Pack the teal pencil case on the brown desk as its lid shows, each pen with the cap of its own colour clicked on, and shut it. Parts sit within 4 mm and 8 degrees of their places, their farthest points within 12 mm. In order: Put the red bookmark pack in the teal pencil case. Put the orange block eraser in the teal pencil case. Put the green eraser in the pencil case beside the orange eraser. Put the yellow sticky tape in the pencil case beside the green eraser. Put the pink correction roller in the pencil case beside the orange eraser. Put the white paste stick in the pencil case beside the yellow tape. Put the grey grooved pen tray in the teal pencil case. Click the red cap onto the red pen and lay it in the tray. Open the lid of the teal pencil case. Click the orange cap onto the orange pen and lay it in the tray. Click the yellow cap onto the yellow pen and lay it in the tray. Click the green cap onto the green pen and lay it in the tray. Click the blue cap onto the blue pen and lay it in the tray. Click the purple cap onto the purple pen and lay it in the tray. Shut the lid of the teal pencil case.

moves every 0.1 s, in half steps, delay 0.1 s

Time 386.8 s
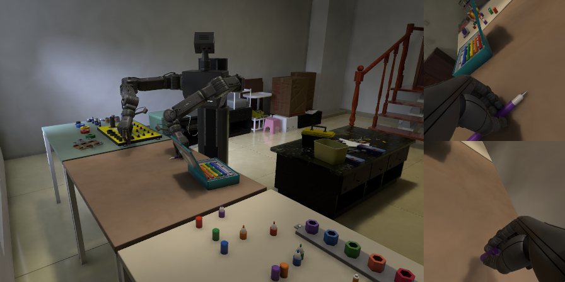C518 R397611589500600500488500401003t513530605i520546606m505546605r492536548l482535543e376556683 L461629580500600500439500579010t513474605i520450606m506453606r492467555l482467550e509551627

Li500507499
Lt500496499i500504499m500502499
Lt500490497m500504498r500499499
L503502503t501484495i499505498m500507497r500500498l500500498
Lt502481494i498507497m500507497r500500497l501500498
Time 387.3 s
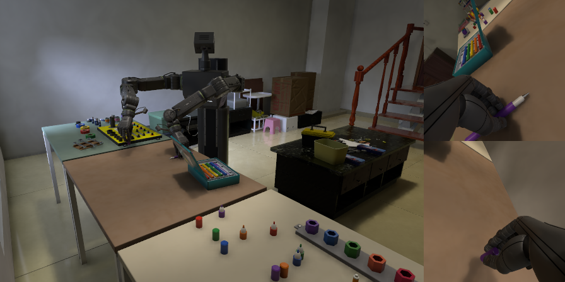C518 R397612589500600500488500401003t513530605i520546606m505546605r492536548l482535543e376556683 L461629580500600500439500579007t512473605i520453606m505453605r492466554l482467549e509551627

L503492503
L503476503t502484495m499508497r500500498l501499498
L504460502497500505500i498508497m499508496r500500498l500500498
L504450502489500512500r500500498l500500498
L504450502480502525500
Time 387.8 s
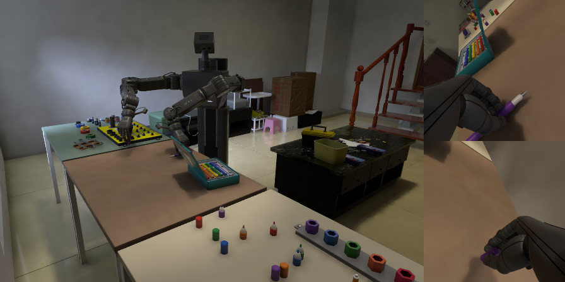C518 R397612589500600500488500401003t513530605i520546606m505546605r492536548l482535543e376556683 L461625580498600499439500579007t513472605i519453606m505453605r492467551l482467546e511548627

L503454503467504542500r500500498l500500498
R511494498 L500460506459508557500
R527486495500498500500 L495460507452508567500e595482482
R555468490500494500500 L490458506452510573500r500499498l500499499e598518479
R585448485500490500500 L485456505450510577500e601554479
